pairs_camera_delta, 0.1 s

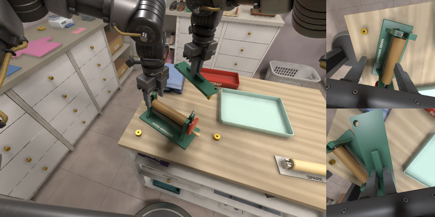R 129 -143 570, -1 65 76, 87 -37 32, 13. L -32 -38 542, -1 65 76, 63 -59 51, 62. Base. Camera 589, 0 -65 -76

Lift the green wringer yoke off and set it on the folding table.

R: position x=+32 y=+0 z=+39 rotation rx=+0.0 ry=+6.5 rz=+6.9 grip=-12 | L: position x=+48 y=+0 z=+3 rotation rx=+0.1 ry=+0.3 rz=-0.2 | base forward=+0 left=+0 turn_left=+0.0
